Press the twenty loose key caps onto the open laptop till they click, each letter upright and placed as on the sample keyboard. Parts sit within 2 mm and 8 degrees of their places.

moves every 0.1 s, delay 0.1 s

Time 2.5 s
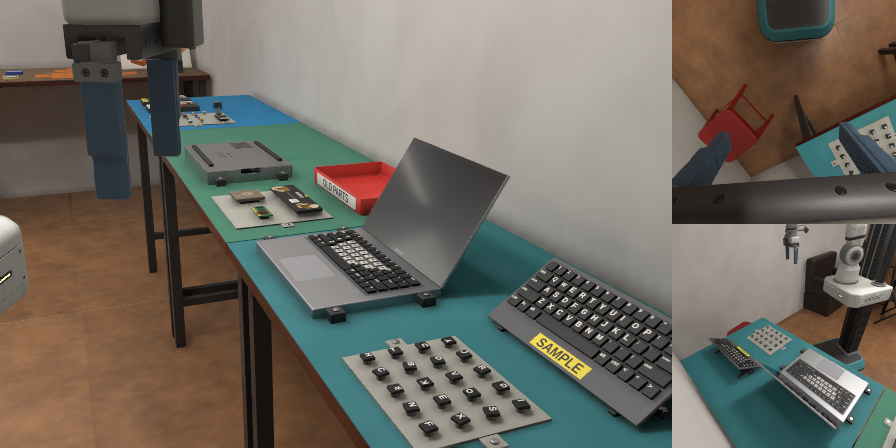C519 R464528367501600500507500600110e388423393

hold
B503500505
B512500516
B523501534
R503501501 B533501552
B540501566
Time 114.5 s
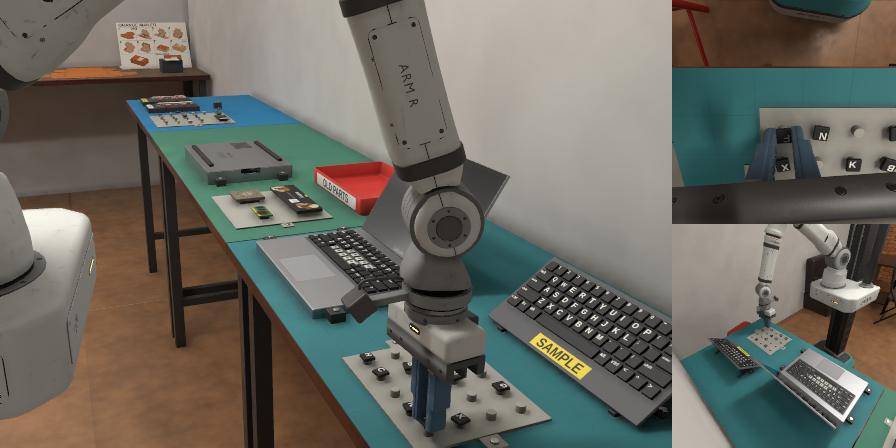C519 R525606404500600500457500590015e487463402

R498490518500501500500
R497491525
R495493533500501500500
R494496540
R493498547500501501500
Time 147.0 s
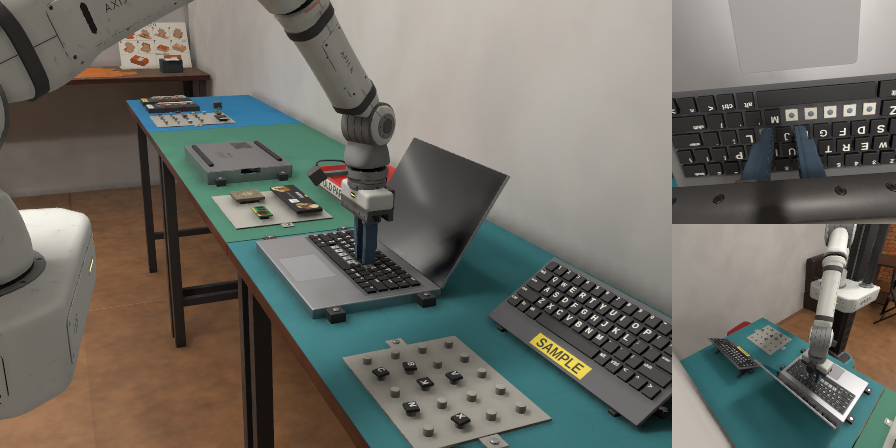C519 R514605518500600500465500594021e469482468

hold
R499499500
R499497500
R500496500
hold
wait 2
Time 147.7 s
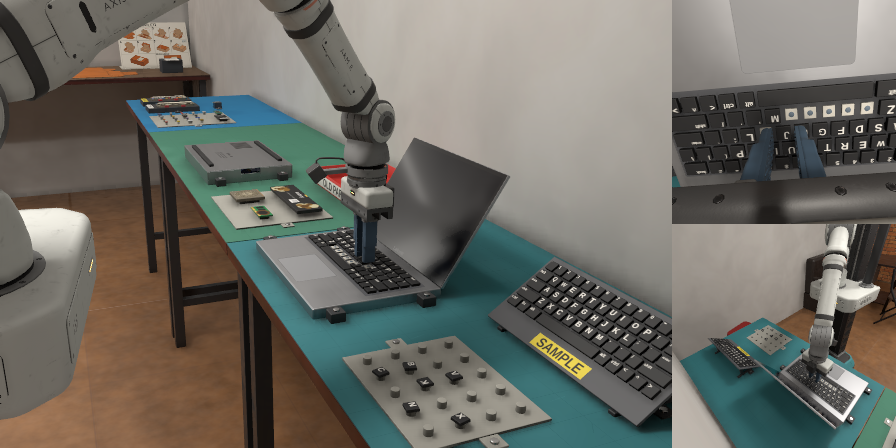C519 R514604518500600500465500594021e469481468

R500500500500500500495
hold
hold
R499500500500500500495
hold
R500500500500500500496
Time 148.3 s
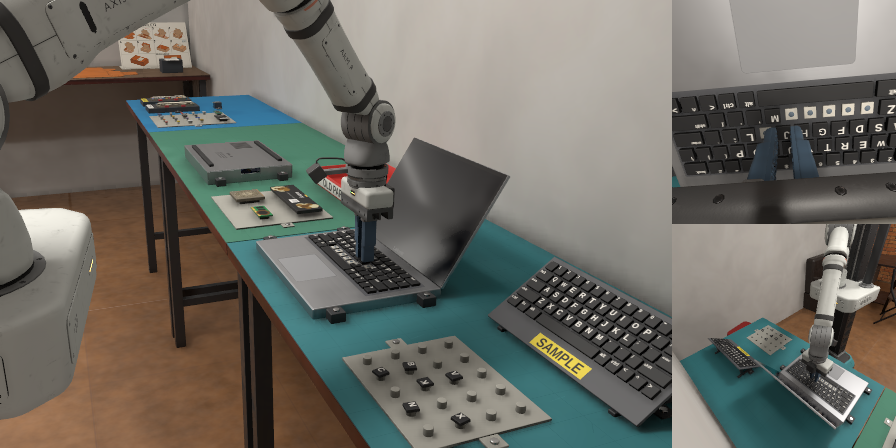C519 R514604518500600500465500594013e469481468

hold
R500499499500500500497
hold
hold
R500502500
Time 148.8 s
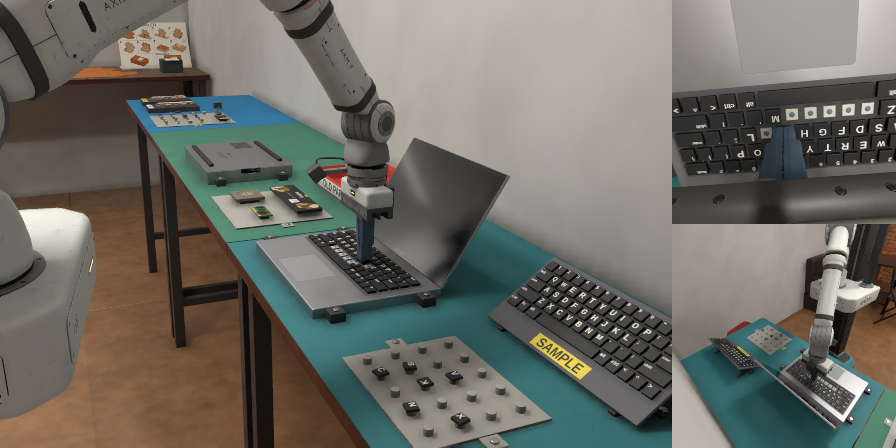C519 R514604517500600500465500594000e469481468

R500505500
R500507500
R500509500
R500510500
hold
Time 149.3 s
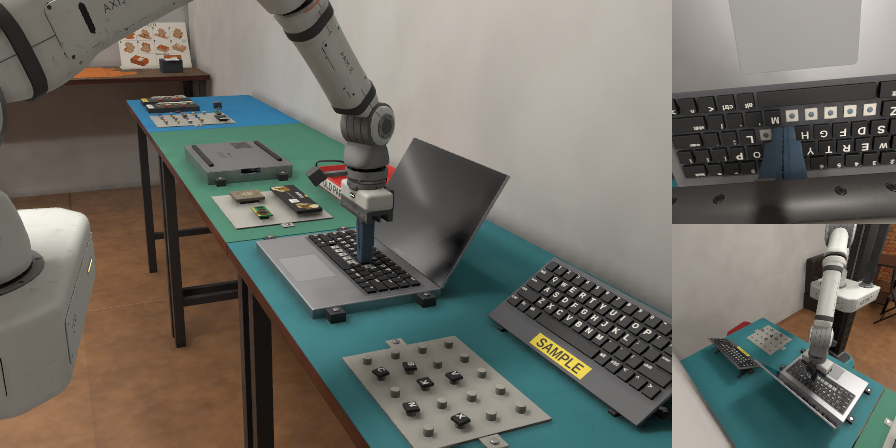C519 R514605517500600500465500594000e469482468

hold
R500500497500498500526
R501491492500496500500
R503485479500491500500
R505483467500485500500
R507489457500480500500
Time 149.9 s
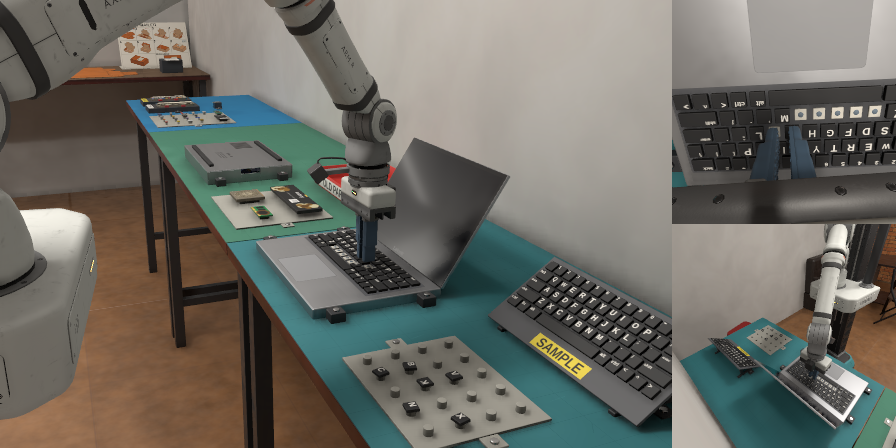C519 R515602514500600500459500591014e469478466

R508495452500477500500
R508498449500475500500
R508499448499475500500
R508500448499475501500
R508500449500475501500
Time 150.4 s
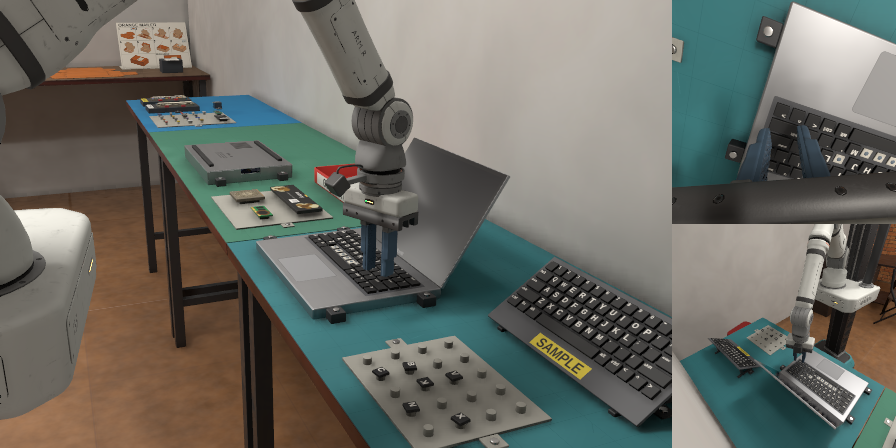C519 R518600492500600501430500571026e473468453

R508500448500475500500
R508499448500475500500
R508499449500475500500
R508499449500475500500
R508500448499474500500
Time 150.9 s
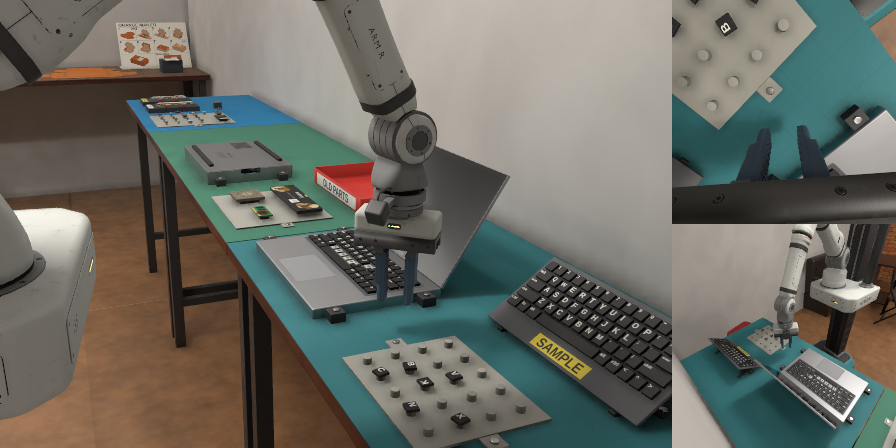C519 R522599463500600501405500530026e478463438

R508501448499474500500
R509502449500475500500
R508504450500476500500
R507509457500478500500
R505515466499481500500
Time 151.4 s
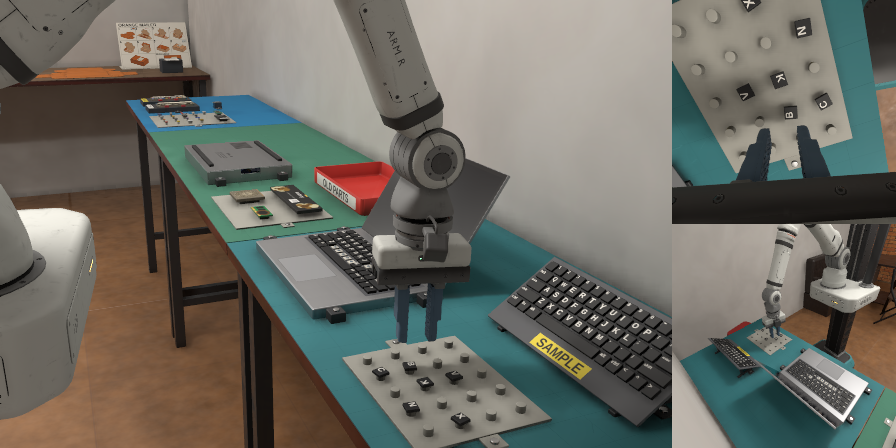C519 R526600436500600501401500486026e482461423

R503517479499487500500
R501515490500492500500
R500510498
R500506500
hold
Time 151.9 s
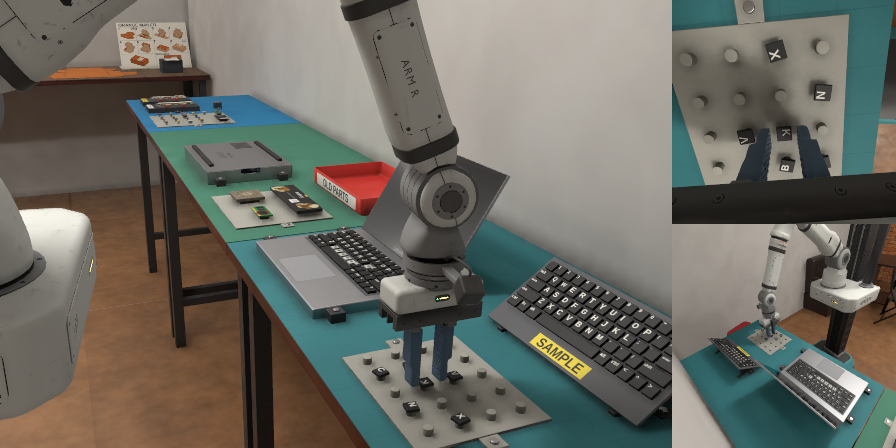C519 R527607426500600500406500465026e487465417

hold
hold
R500500500500500500495
hold
hold
R500500500500500499495
